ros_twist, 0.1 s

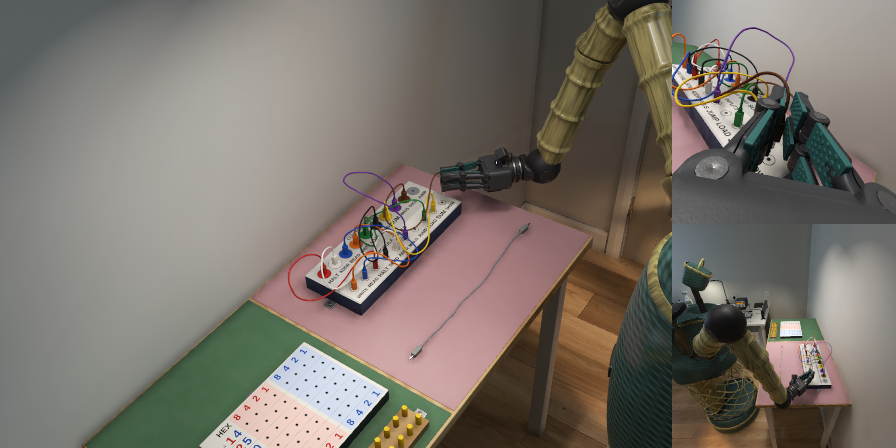R 659 -458 113, 87 50 -2, 50 -87 0, 10. Base. Camera 189 974 1270, 37 -67 -65, -90 -42 -9

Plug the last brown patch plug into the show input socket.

twist: {linear: {x: -0.001, y: -0.003, z: -0.005}, angular: {x: 0.00, y: 0.00, z: 0.00}}
gripper: {position: 0.000}
cmd_vel: {linear: {x: 0.000, y: 0.000}, angular: {z: 0.00}}
